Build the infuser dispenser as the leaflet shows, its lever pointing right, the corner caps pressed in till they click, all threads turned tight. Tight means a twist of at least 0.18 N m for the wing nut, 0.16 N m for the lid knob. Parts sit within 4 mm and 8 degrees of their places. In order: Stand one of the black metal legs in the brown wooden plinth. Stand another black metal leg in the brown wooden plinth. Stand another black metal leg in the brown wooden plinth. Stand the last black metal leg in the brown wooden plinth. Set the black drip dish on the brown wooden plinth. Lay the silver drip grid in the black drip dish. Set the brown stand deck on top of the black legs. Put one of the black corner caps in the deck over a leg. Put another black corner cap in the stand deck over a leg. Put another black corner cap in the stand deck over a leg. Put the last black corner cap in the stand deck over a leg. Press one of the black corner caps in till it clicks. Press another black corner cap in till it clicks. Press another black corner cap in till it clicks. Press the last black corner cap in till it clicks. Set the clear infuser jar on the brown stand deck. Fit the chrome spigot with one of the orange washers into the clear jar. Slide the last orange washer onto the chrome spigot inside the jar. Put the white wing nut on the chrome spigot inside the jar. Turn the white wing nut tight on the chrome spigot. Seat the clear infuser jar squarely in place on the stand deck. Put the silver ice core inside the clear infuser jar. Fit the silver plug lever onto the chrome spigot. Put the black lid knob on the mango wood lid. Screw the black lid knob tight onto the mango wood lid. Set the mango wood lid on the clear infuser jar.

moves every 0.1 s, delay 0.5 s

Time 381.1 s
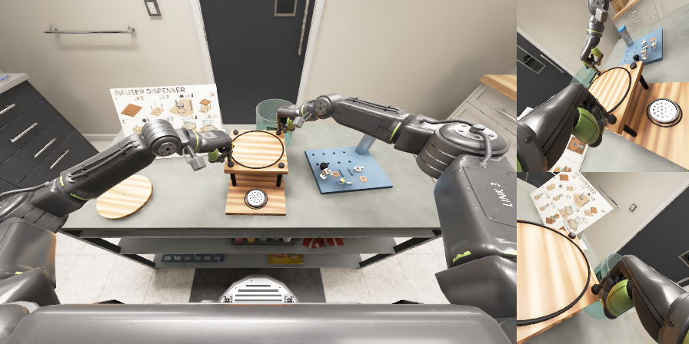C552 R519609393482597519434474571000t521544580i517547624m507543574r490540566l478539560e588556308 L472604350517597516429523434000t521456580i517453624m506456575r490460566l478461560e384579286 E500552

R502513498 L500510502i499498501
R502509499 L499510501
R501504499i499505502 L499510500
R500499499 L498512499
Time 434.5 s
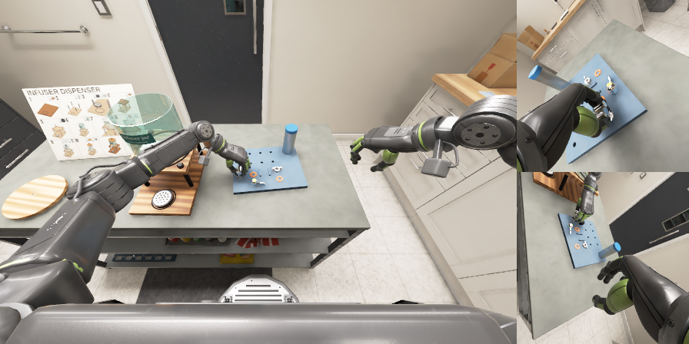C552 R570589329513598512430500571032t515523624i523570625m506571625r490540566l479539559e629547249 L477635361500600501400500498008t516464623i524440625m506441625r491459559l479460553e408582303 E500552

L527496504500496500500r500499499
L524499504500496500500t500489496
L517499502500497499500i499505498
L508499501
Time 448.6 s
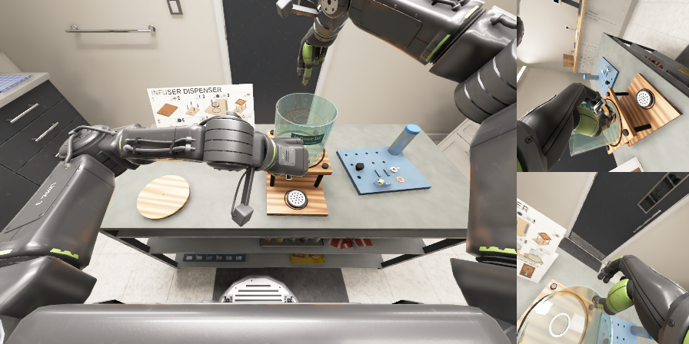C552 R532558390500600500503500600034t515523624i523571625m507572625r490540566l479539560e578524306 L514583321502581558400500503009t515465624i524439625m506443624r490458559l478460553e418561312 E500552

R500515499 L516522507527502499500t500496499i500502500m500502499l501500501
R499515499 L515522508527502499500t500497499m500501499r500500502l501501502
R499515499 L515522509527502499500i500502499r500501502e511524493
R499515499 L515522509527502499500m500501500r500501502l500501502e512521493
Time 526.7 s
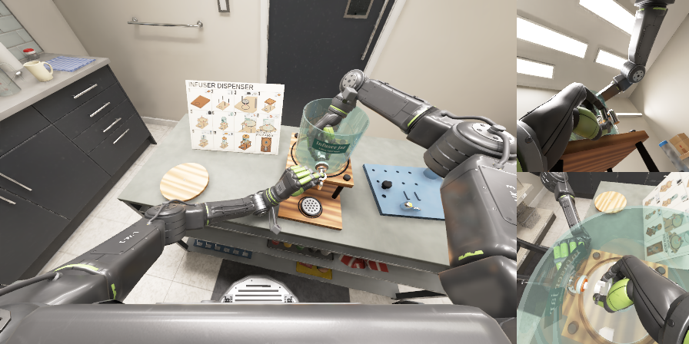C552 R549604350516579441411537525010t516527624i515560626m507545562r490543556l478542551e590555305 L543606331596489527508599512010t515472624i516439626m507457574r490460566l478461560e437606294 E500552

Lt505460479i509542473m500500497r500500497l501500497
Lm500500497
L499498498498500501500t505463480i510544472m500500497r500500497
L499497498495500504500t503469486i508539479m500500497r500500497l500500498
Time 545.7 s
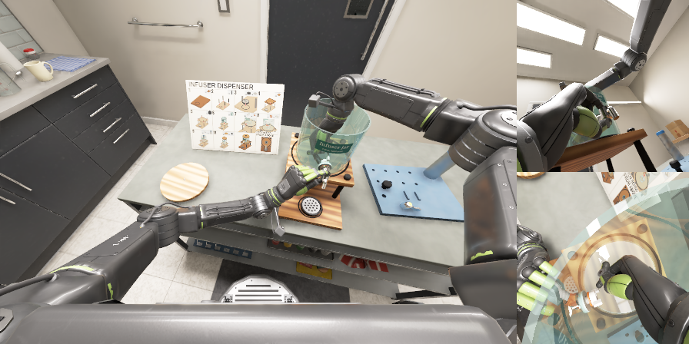C552 R550607350510572432465567566000t537581590i521551624m507544574r490540566l479539560e593547304 L545605331594500533500600502005t516466624i515437625m507454562r489457555l478459550e433607293 E500552

hold
hold
Lt503464481i510545472
R499499498
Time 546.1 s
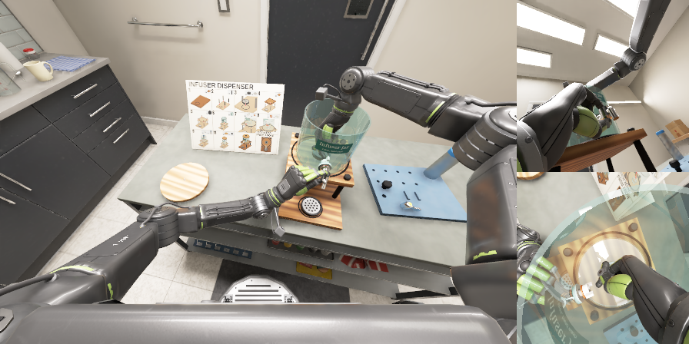C552 R556602351510572432465567566000t537581590i521553624m507544574r490540566l479539560e596545302 L545605331594500533500600502005t516466623i515437625m507454562r489457555l478459550e433607293 E500552

R500500493
R501500489
R500499487
R497497488
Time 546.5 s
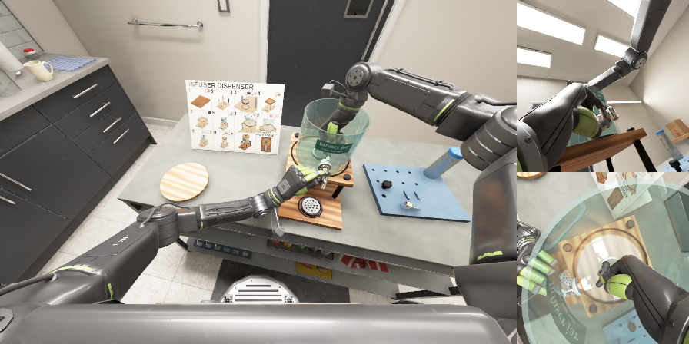C552 R557601350510572432465567566000t537581590i521553625m507544574r490540566l479539560e596545301 L545605331594500533500600502005t516466623i515437625m507454562r489457555l478459550e433607293 E500552

R494493493
R492489498i500498499
R489489500500499500500i501495498
R487491501i501493497e493494504
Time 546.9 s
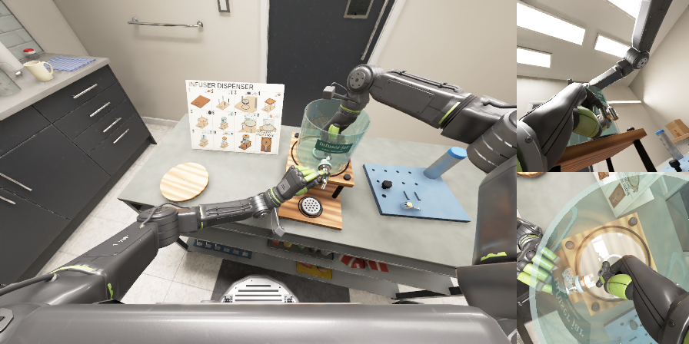C552 R557601347510572432465567566000t537581590i521553625m507544574r490540566l479539560e599545299 L545605331594500533500600502005t516466623i515437625m507454562r489457555l478459550e433607293 E500552

R486494501i501493497e491494506
R487497501
R487502501i500500501
R488504501t498502497i499503502
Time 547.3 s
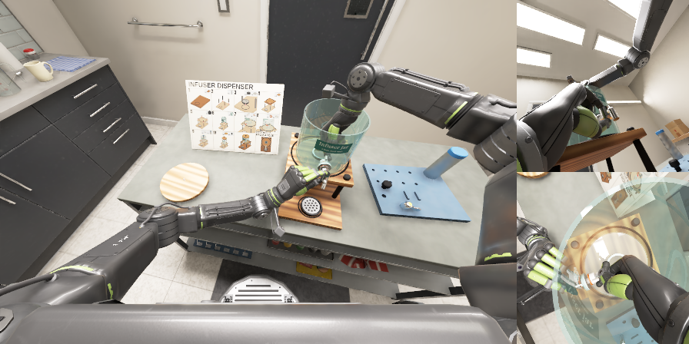C552 R554599346510573432465567566000t537581589i521553624m507544574r490540566l479539560e599544299 L545605331594500533500600502005t516466623i515437625m507454562r489457555l478459550e432607293 E500552

R490507501i499505503
R492511501i499509503
R496513500i499511503
R499512499i500502500
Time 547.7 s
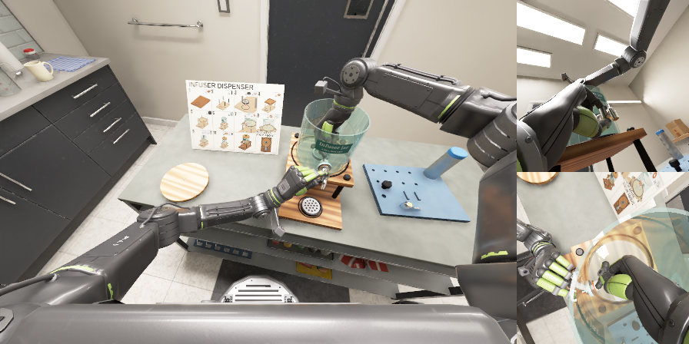C552 R549598347510573432465567566000t537581590i521548622m507544574r490540566l479539560e596542301 L545605331594500533500600502005t516466623i515437625m507454562r489457555l478459550e433607293 E500552

R502510498i501497499
R505509498i501495499
R506508497
R507507498
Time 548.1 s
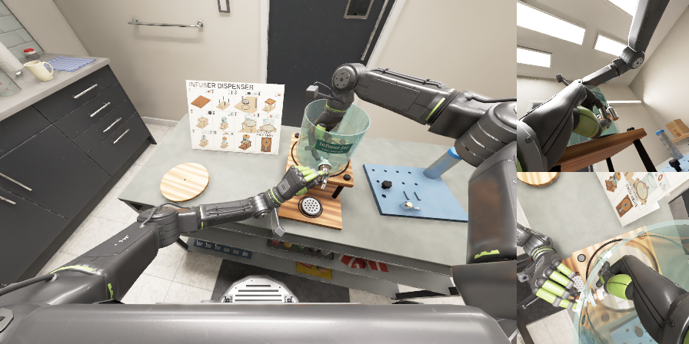C552 R546602347510572432465567566000t536581589i520556626m507544574r490540566l479539560e594545303 L545605331594500533500600501005t515466623i515437625m507454562r489457555l478459550e433607293 E500552

R506504502
R503501506
R500499509
R499497510
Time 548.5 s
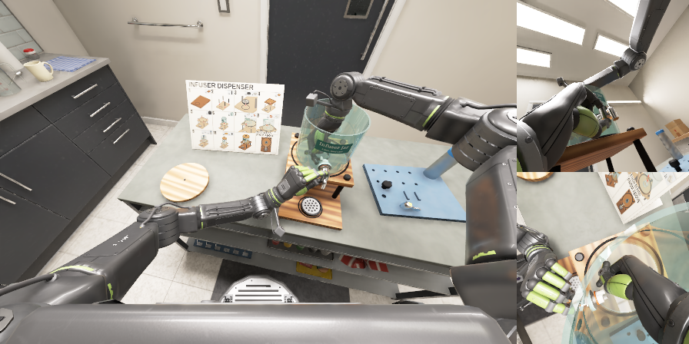C552 R548607347510572432465567566000t536581589i520553625m507544574r490540566l479539560e595547302 L545605331594500533500600502005t516466623i515437625m507454562r489457555l478459550e433607293 E500552

R503493507
R509488503
R515484498 Lt503464482i510546471
R517484495
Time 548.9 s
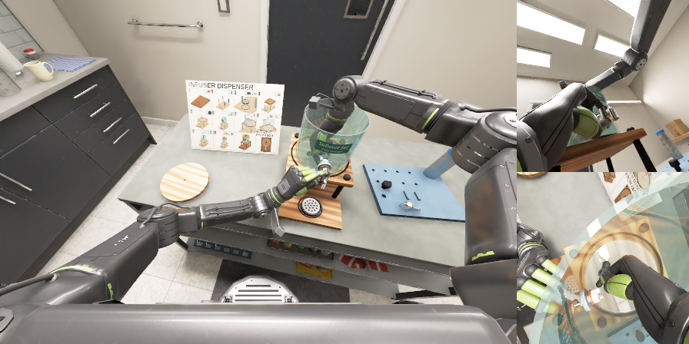C552 R550608349510572432465567566000t536581589i520553625m507544574r490540566l479539560e594548303 L545605331594500533499600501005t516466623i515437625m507454562r489457555l478459550e433607293 E500552

R511489495
hold
R499499499500500500500
hold
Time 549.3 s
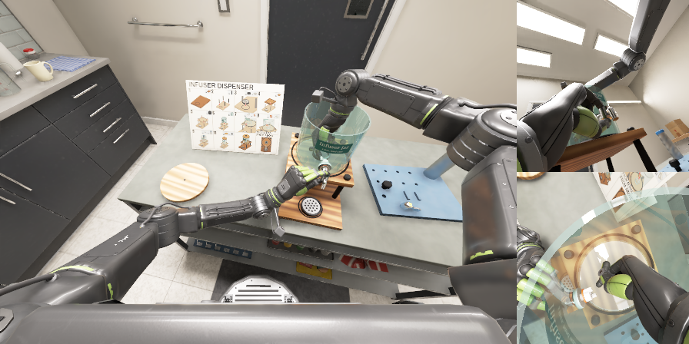C552 R554604351510573432465567566000t536581589i520553625m507544574r490540566l479539560e594546303 L545605331594500533500600502005t515466623i515437625m507454562r489457555l478459550e433607293 E500552

R498498499
R494492495e499493500
R489486491
R490489488
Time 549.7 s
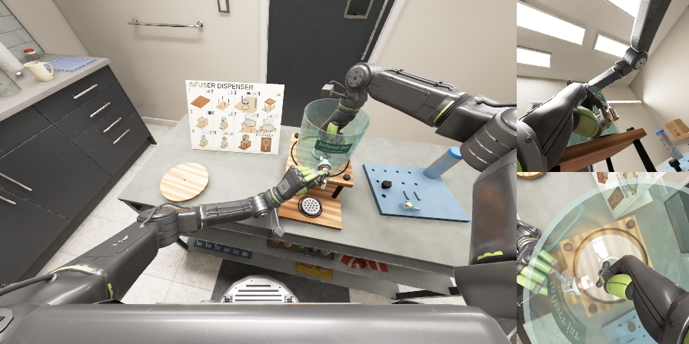C552 R556601350510573432465566566000t536581589i520553625m507544574r490540566l479539560e596545301 L545605331594500533500600501005t515466624i515437625m507454562r489457555l478459550e433607293 E500552

R492494489
R491498494
R487499499
R486502501
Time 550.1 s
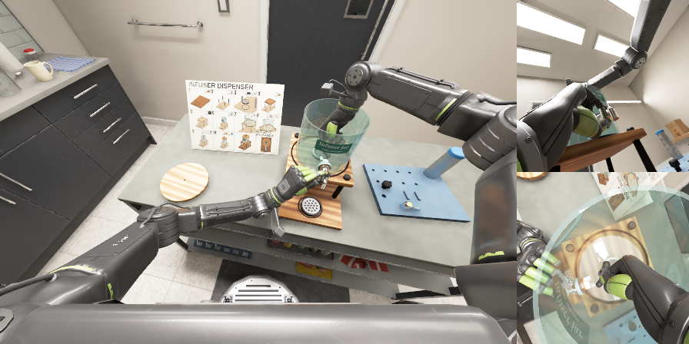C552 R554599349510573432465566566000t536581589i520553625m507544574r490540566l479539560e597543301 L545605331594500533500600501005t515466624i515437625m507454562r489457555l478459550e433607293 E500552

R487504501
R491508501i501499499
R493510500i502499499
R496511499i502500499
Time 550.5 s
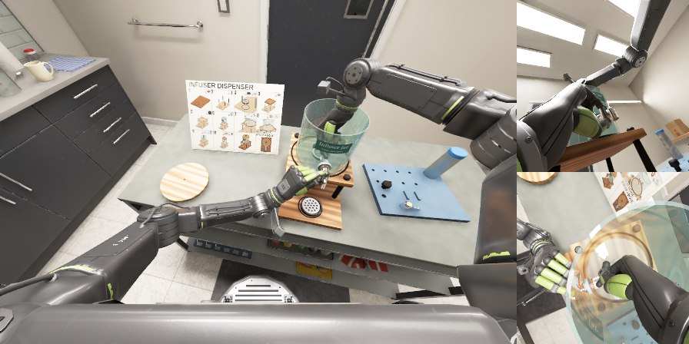C552 R550598346510573432465566566000t536581589i520553625m507544574r490540566l479539560e597543301 L545605331594500533499600501005t515466624i515437625m507454562r489457555l478459550e433607293 E500552

R499511499i502502501
R502511498i501505502
R504510498i500506503
R506508497i498506503
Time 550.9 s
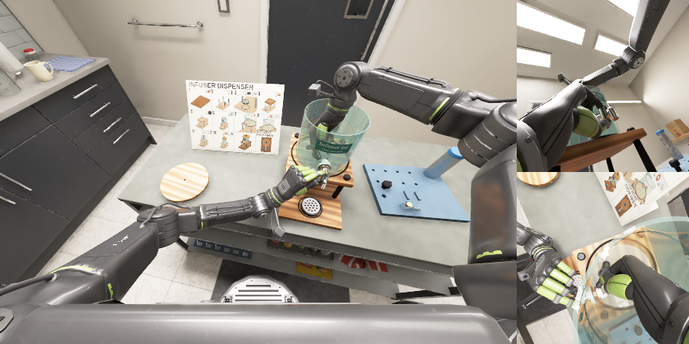C552 R547601347510573432465566566000t537581589i521550623m507544574r490540566l479539560e594544303 L545605331594500533500600501005t516466624i515437625m507454562r489457555l478459550e433607293 E500552

R507506498
R506504501i498501501 Lt502464482
R504501506i500496498
R500499509i501491496
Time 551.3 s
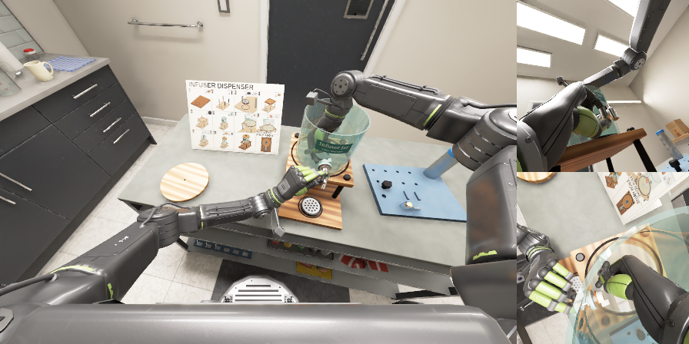C552 R547606347510573432465567566000t537581589i522553624m507544574r490540566l479539560e595547302 L545605331594500533500600501005t515466624i515437625m507454562r489457555l478459550e433607293 E500552

R499497510
R503492508
R509487503
R515484498e506492496 L499498499
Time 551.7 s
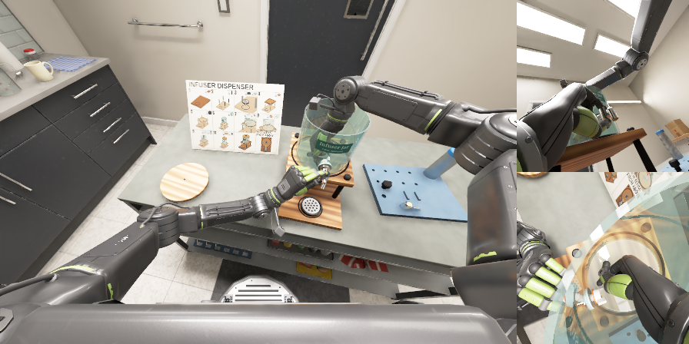C552 R550608348510573432465567566000t536582588i519557626m507544574r490540566l479539560e595548302 L545605331594500533499600501005t515466624i515437625m507454562r489457555l478459550e433607293 E500552

R517484495e509489493
R511490495e507494494 Lt504464482i510547469
Lt504467484i510545472
Lt504466484i510546471
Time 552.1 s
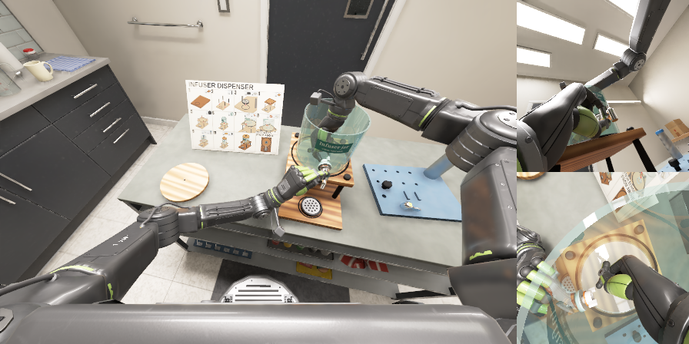C552 R552605351510573432465567566000t537581589i520550623m507544574r490540566l479539560e594547303 L545605331594500533499600501005t514466623i515437625m507454562r489457555l478459550e433607293 E500552

R498499500 Lt504464482i510547469
hold
R499499498
R500502494
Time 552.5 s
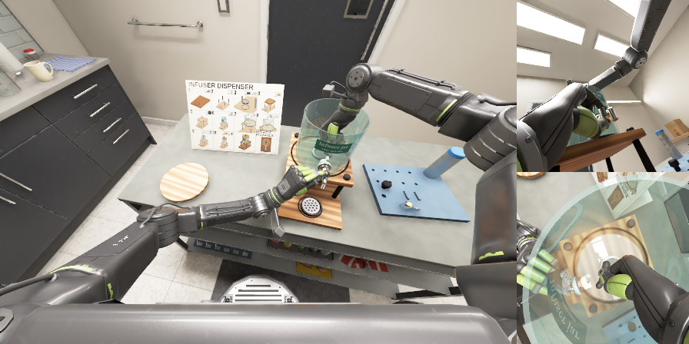C552 R557602350510573432465566566000t537581589i520550623m507544574r490540566l479539560e597545301 L545605331594500533499600501005t514466624i516437625m507454562r489457555l478459550e432607293 E500552

R500504489
R499503487
R497499488
R495493493
